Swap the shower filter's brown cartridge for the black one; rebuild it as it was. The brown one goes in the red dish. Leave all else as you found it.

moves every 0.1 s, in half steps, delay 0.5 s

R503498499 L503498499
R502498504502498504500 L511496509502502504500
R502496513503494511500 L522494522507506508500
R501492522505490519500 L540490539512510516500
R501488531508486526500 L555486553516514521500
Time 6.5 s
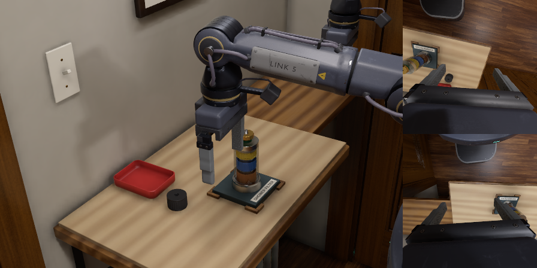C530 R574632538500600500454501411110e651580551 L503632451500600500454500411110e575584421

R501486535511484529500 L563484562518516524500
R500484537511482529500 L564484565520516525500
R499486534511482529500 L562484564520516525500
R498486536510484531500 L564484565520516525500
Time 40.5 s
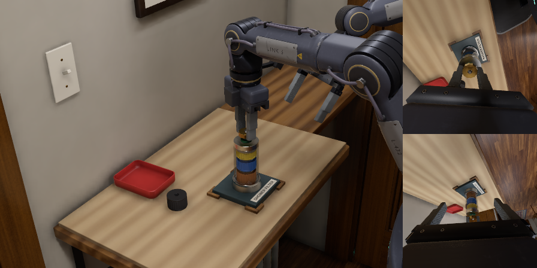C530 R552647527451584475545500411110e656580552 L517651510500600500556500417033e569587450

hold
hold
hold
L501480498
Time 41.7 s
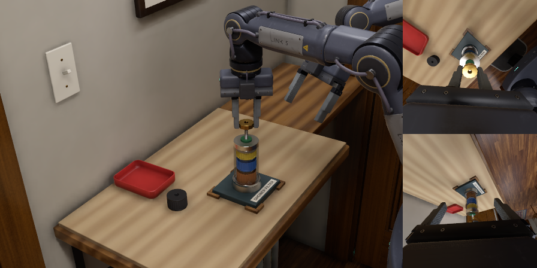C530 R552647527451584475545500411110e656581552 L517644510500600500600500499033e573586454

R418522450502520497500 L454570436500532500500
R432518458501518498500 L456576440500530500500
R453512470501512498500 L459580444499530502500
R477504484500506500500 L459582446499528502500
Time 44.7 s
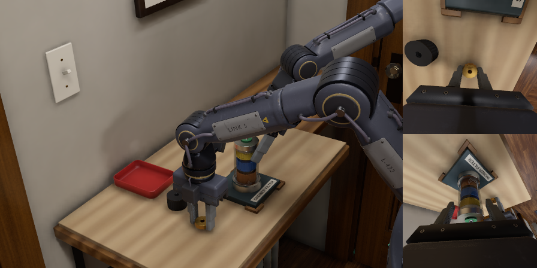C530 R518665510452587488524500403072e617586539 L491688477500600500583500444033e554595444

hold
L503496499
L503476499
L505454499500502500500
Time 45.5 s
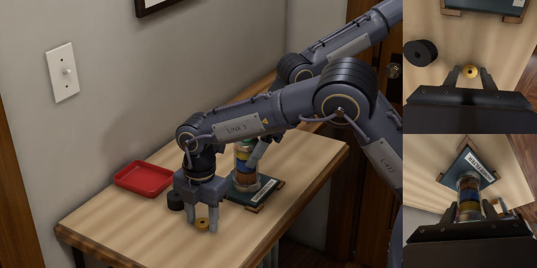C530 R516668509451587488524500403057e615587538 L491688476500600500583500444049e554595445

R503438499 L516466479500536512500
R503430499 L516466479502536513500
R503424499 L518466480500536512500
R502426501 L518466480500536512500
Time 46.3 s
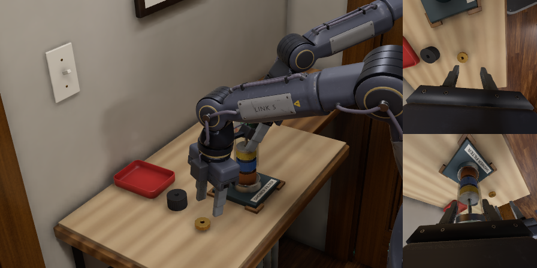C530 R517655509451587488524500403057e618585538 L496670470487599504555510417049e567586433

R502430504 L524472491500534512500
R504436509500502500500 L525474493500536512500
R503478534500506500500 L526474494500536512500
R503526562500510500500 L529476498502536513500
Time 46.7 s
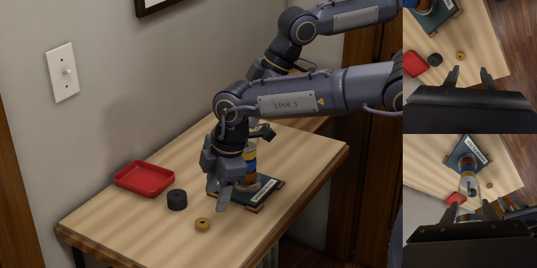C530 R517638509451587488524500403057e621584538 L500663466479597509527515405049e577583423

R506560582500512500500 L531476502502536513500
R509570581499512502500 L532478505500536512500
R508576578499512502500 L531480506500534512500
R506576577500512500500 L534484508500536512500
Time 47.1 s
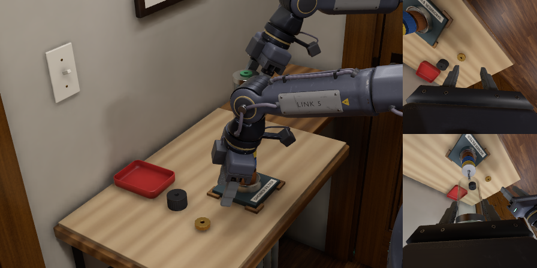C530 R517627512451587489522500403057e621584538 L504658464474595515500516401049e585582417

R507574576500512500500 L535484511502536513500
R506576577500512500500 L537484512502536513500
R507574576500510500500 L538488515500534512500
R507574569500510500500 L538490518500536512500
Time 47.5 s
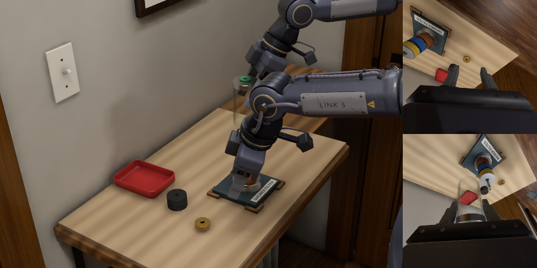C530 R517641528450587493514500401057e624584544 L510653465471593523473516405049e593581411

R505566547 L540490519502536513500
R504550521502504501500 L540490519502534513500
R503530506 L543488518500536512500
L540490519500536512500
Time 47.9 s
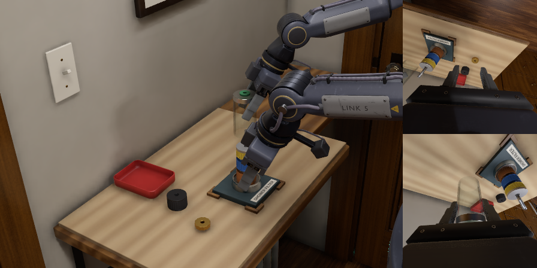C530 R518655542450587496507500400057e623585548 L516651467469590531452513414049e598582408

L540490519501536510500
L540490519501534510500
L535492516501528510500
L526494511500520507500
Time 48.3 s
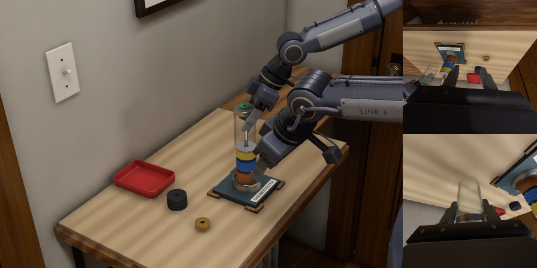C530 R518669551450587499503500400057e621588551 L524649471470587539430508429049e604583403

L515496506500512504500
hold
hold
hold
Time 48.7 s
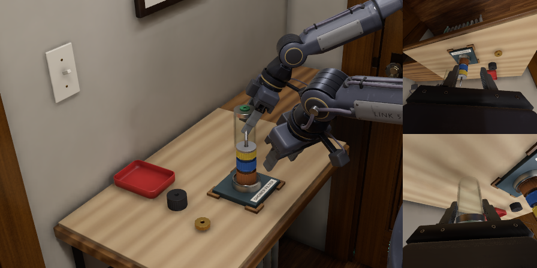C530 R518669551450587499502500400057e620588551 L532647475475585546414502449049e608585400

hold
hold
L504500498
hold
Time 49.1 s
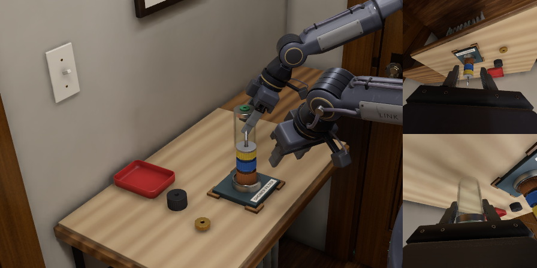C530 R518669551450587499503500400057e620588551 L535647476476584548410500455049e609585398

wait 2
R502514501
R502530501
R503532502
R504520500500500500515
R503508499
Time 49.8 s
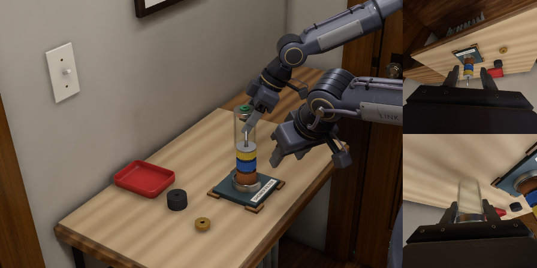C530 R518669551450587499503500400057e620588551 L535647476476584548410500455049e609586398

R503504499
hold
hold
hold
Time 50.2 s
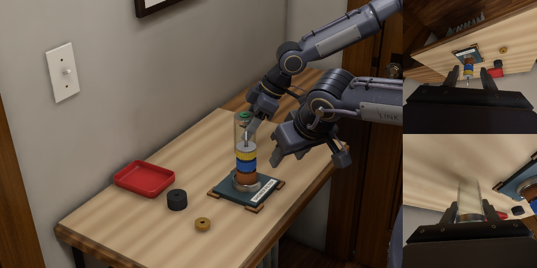C530 R518674551450587499503500400057e618589552 L535647476476584548411500455049e609586398

hold
hold
R503494499
R512480500
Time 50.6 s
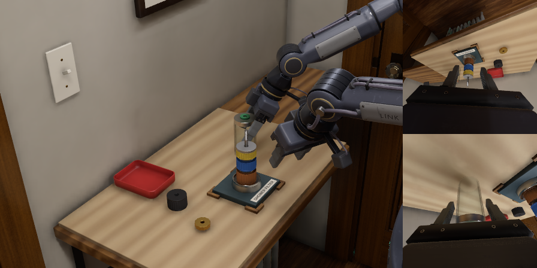C530 R518675551450587499503500400072e618589552 L535647476476584548411500455049e609586398

R526458499
R542436495499498502500
R551424483499494506500
R552434454498486511500
R543456426498480515489
R519478403498480515500 L500498500
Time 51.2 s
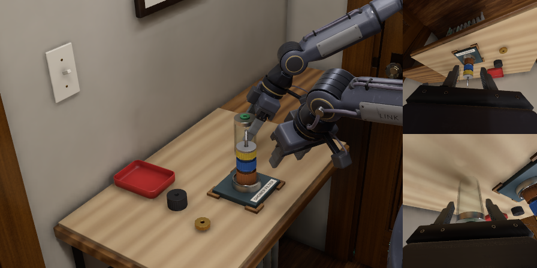C530 R520673551450587499502500400072e619588552 L535647476476584548410500455049e609586398

R497494397497486512500
R483504389497488510500
R483504393498488508500
R486502416499490506500
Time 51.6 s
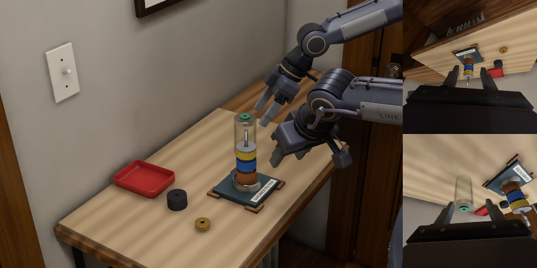C530 R529660544445584495509500400072e633583552 L535647476476584548410500455049e609586398

R491500439499494506500
R496500467
hold
hold
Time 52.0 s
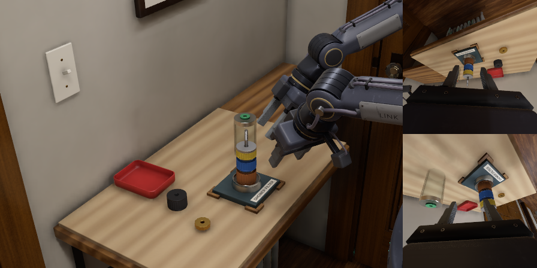C530 R529659523439579487520500402061e635581548 L534647476476584548411500455049e609585398

hold
hold
hold
R503498502
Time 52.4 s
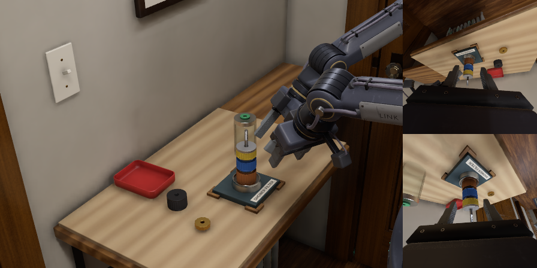C530 R527659512438577485523500403061e631581543 L534647476476584548411500455049e609585398

hold
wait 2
R486516496
R472536493
R464548491
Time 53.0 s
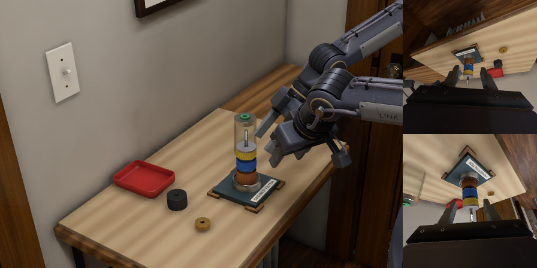C530 R527659512438577485523500403061e631581543 L535647476476584548410500455049e609585398

R464546491
R475532495
R486518496500500500480
R496506500
R500502500
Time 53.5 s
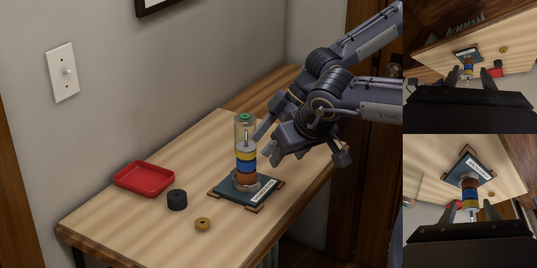C530 R523664511438577485523500403061e624583541 L535647476476584548411500455049e609585398

hold
hold
hold
hold
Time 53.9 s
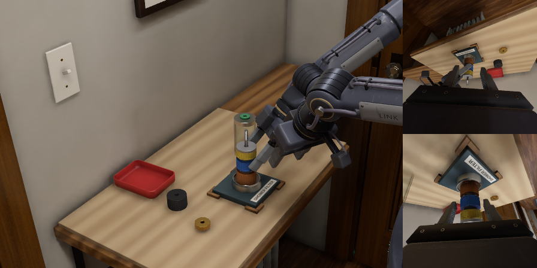C530 R518670510438577485523500403061e619585539 L534647476476584548411500455049e609585398

hold
hold
hold
R502494501
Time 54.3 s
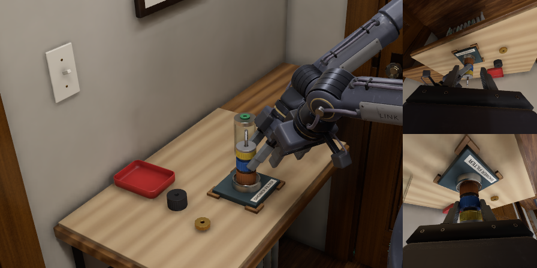C530 R517670510438577485524500403045e618585539 L535647476476584548410500455049e609585398

R502476501
R502454501
R502436501
R503428499
R503424499
R503424499
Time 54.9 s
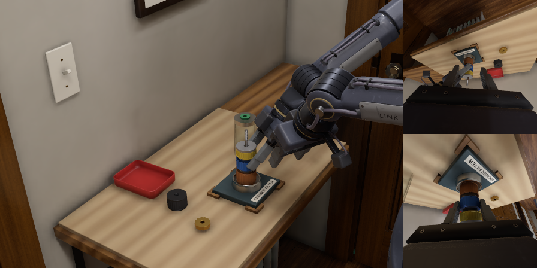C530 R517669510438577485524500403045e619585539 L534647476476584548410500455049e609585398

R502424501
R503428502 L501502503
R512444511500498500500 L494512518503500502500
R522472526 L485526538505498503513
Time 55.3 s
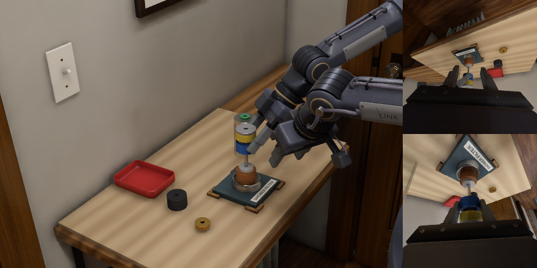C530 R517657510438577485523500403045e623584541 L535647476476584548410500455049e609585398

R532518544501496503500 L473542563510498503500
R541560554501494503500 L463556580511498504500
R544584560500494500500 L460562585510498506500
R545584558 L464558583509498508500
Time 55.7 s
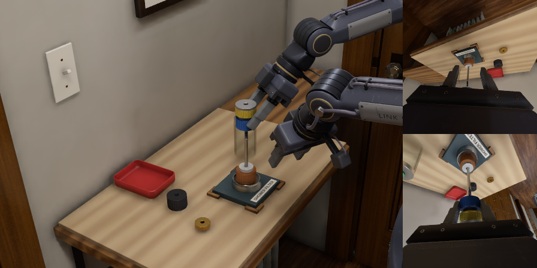C530 R518642510438577485524500403045e627582542 L534647476476584549410500455049e609585398

R545584558500496500500 L470548568510498506500
R547586559500494500500 L477536551509500505500
R545586558500494500500 L487518527
R542582552500496500500 L497504510
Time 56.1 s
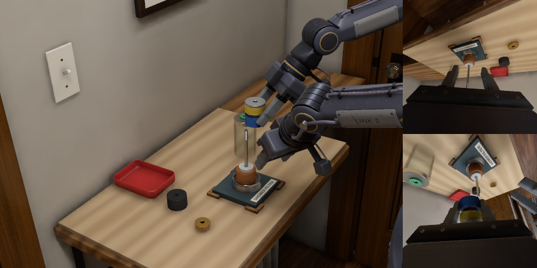C530 R524648519438576483527500404045e633582547 L528657490473580554411501454060e599582406

R529570533
R517558519 L503498499
R506532506
hold
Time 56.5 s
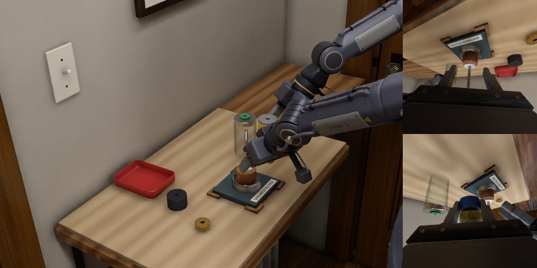C530 R533667532439576480530500405045e637583554 L521667502470576558411500454062e585581418

hold
hold
hold
hold
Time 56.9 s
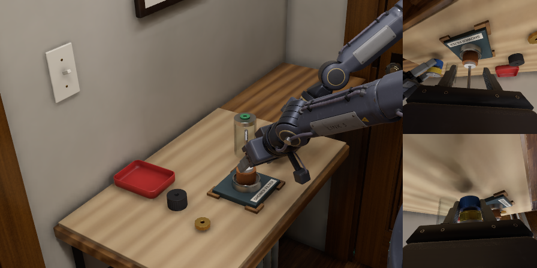C530 R538681538439576479532500405045e635587562 L521667503470576558411500454062e584581419

R501498498
hold
hold
R501500498
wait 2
R502514501 L494516515
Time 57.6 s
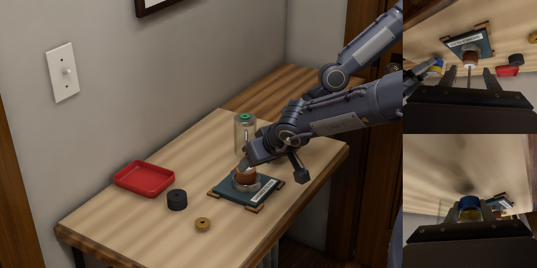C530 R538681538439576480532500405045e634587562 L521667503470576558411500454062e584581419

R502530501 L487536530
R500532500 L482548538
R501520498500498500516 L483542534
R503508499 L489528524502498501500
R503502499 L494516515502498501480
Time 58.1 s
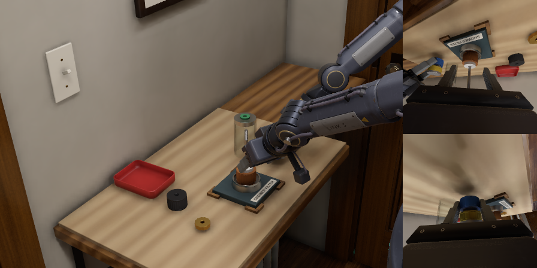C530 R538681538439576480531500405045e633587562 L521667503470576558411500454062e583581420

R503500499 L499506506
hold
L501500498
L501500498
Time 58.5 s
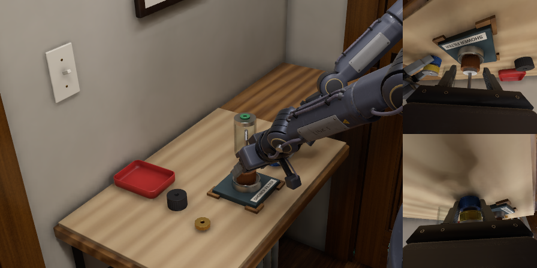C530 R538687538439577479532500405045e630589563 L518675510470576558411500454062e575583427

hold
R503496499
R512486503
R524470507
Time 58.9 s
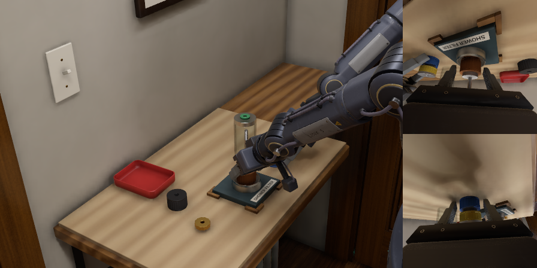C530 R538688538439577479532500405061e630589564 L517678512469575558412500453062e572584430

R537454512
R546444513 L503494499
R541448512 L503476499
R532460509 L502452501
R516478505 L502424501
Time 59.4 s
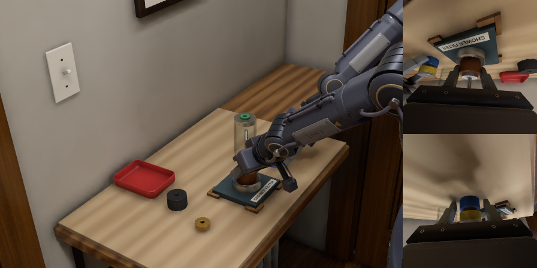C530 R538687538439577479532500405061e631589564 L517678512469575558412500453046e572584430

L502402501
L500392500
L500388500
R503498499 L503390499
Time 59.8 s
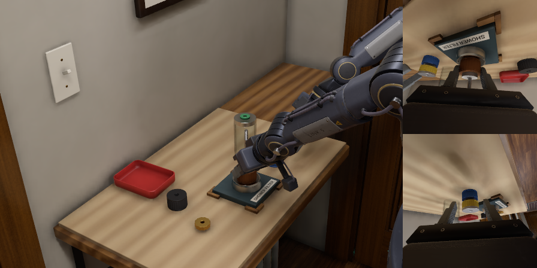C530 R546677541439577479532500405061e645585563 L517676512469575558412500453046e573584429

L497396501
L476418505500502500500
L451452509500504500500
L429500515500504500500
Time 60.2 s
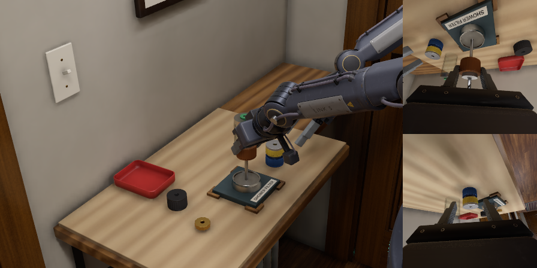C530 R548674542439577479532500405061e648585562 L516655512469575558412500453046e584581423

L417534516500504500500
L413550514502504501500
L412552516502504501500
L410554515501504503500
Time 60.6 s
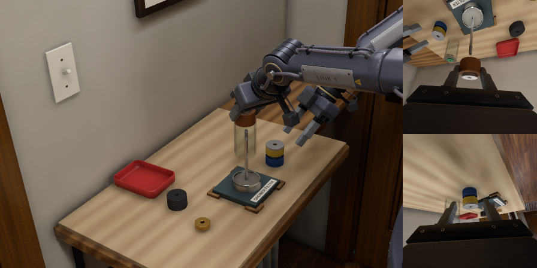C530 R549674542439577479532500405061e648585562 L515637512470575558411500453046e585580422

L412554516499506502500
L412552516
L409552517502504501500
L409552517502504501500
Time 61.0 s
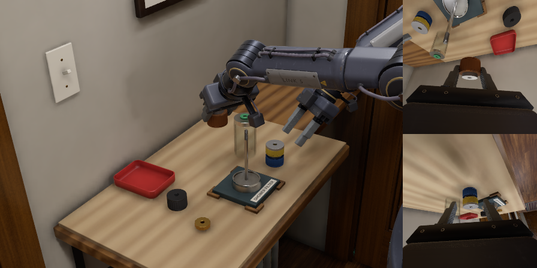C530 R548674542439577479532500405061e649585562 L496643516472576559410501457046e570585434

L413552514502504501500
L415554515500504500500
L420554514500504500500
L446552510
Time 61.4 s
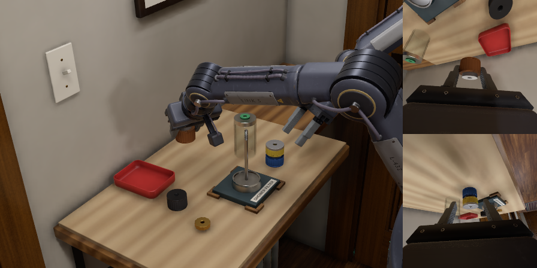C530 R548674542439577479532500405061e649585562 L479653519474576560408500460046e558592441

L472544505501502503500
L492524502
L500508500
hold
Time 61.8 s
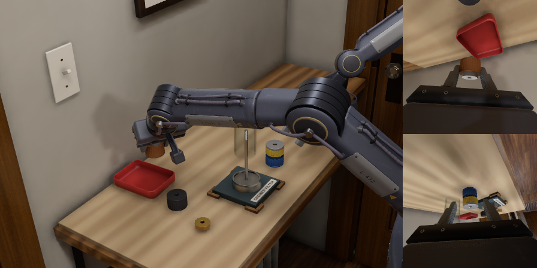C530 R548674542439577479532500405061e649585562 L460665522476576561407501463046e542608449

hold
L508512498
L512526495
L510536494
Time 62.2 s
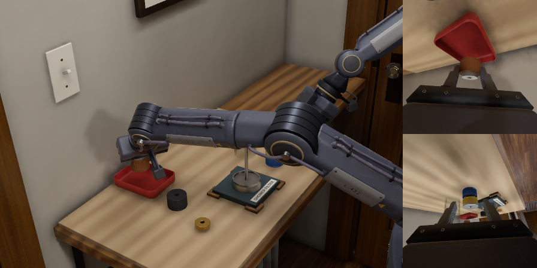C530 R548674542439577479532500405061e649585562 L452675524477576561406500465046e535619453

L505538496
L503532499
L503518499500498500515
L503506499
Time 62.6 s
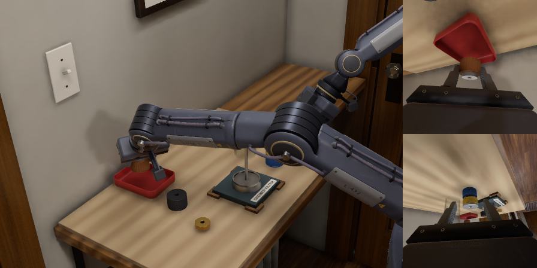C530 R548674542439577479532500405061e649585562 L453677524477576561406500465046e536618452

L501502498
hold
hold
hold
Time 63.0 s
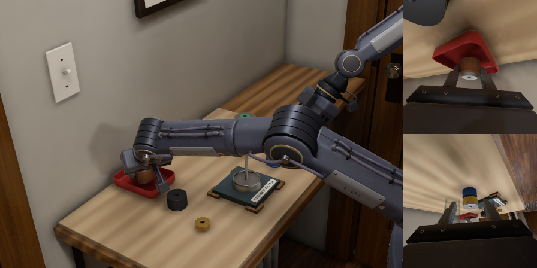C530 R548674542439577479532500405061e649585562 L454684523477576561407500465046e535620452

hold
hold
L504494498
L508480486
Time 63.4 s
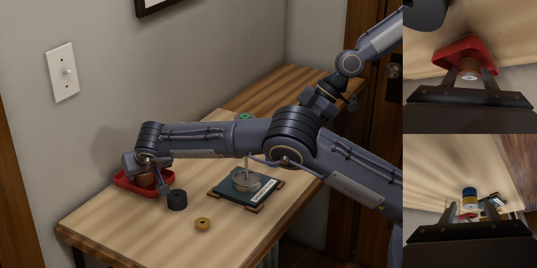C530 R548674542439577479532500405061e649585562 L454685523477576561407500464061e535620452

L514464471
L525448450500498500500
L536440438500492500500
L550454434500480500500
L563480439500470500500
L566496441500464500500
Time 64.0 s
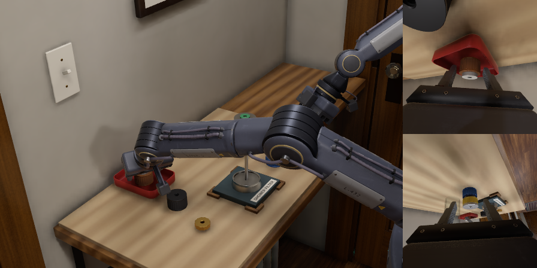C530 R548674542439577479532500405061e649585562 L454683522476576561407500464061e535618451

L567498444500462500500
L567500444500464500500
L566500446501466498500
L555500453499470497500
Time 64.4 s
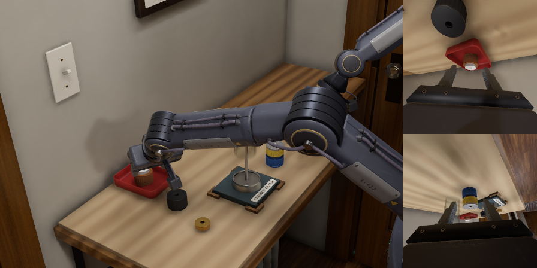C530 R548674542439577479532500405061e649585562 L461673511472575559410500457061e544605441

L541500466498478499500
L522500482498488499500
hold
L501500498500500500500
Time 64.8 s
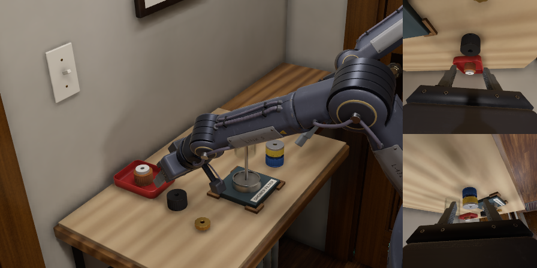C530 R548674542439577479532500405061e649585562 L474672499457575550424500435061e559591435

hold
L502498501
L501500503
L493512508
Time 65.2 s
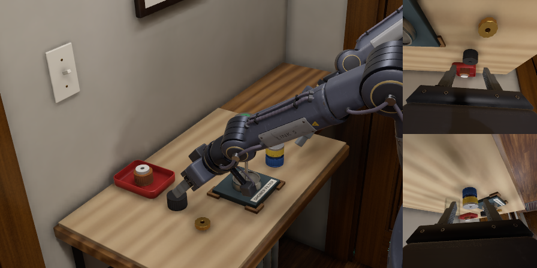C530 R548674542439577479532500405061e648585562 L483673492450575543436500424061e569585434

L485526514
L475540520
L472546525
L475540520
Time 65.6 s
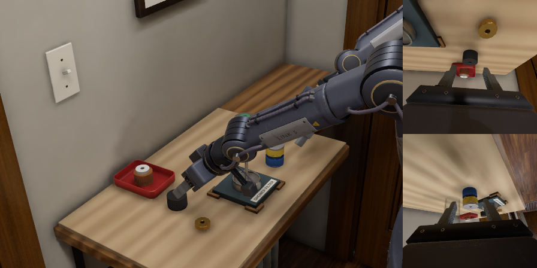C530 R548674542439577479532500405061e649585562 L483673492450575543436500423061e569585434

L484528516
L491516508
L494510506500500500481
L496504502
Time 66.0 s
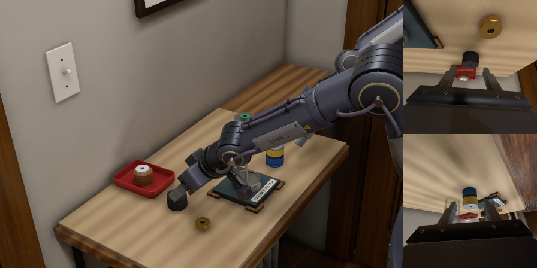C530 R548674542439577479532500405061e649585562 L480678494450575543436500424061e564588437

hold
hold
hold
hold
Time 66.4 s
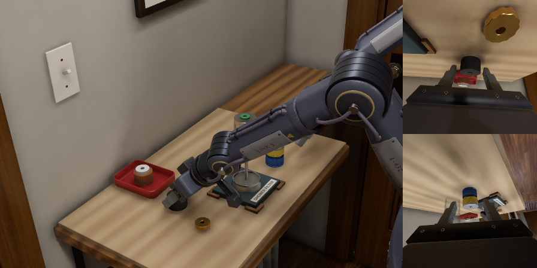C530 R548674542439577479532500405061e649585562 L475685498450575542436500424061e558592441

hold
L503498499500500500496
hold
hold
